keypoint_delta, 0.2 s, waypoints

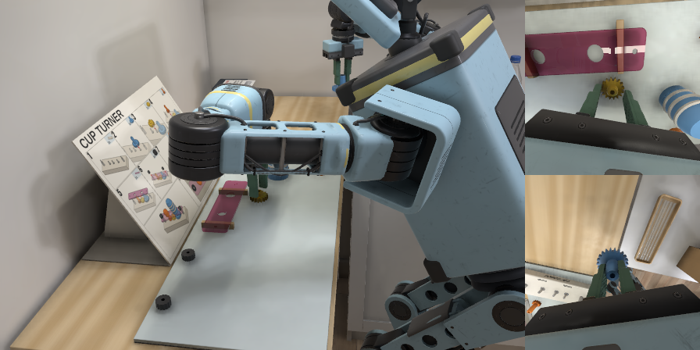R 222 444 1488, 0 100 0, 95 0 30, 20. L -36 563 1042, -1 100 0, 44 0 90, 40. Base. Camera 1452, -2 45 89, 100 5 0

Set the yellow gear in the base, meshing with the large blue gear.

R455503468509500502489500496 L500506499487499474514500529 B500500500
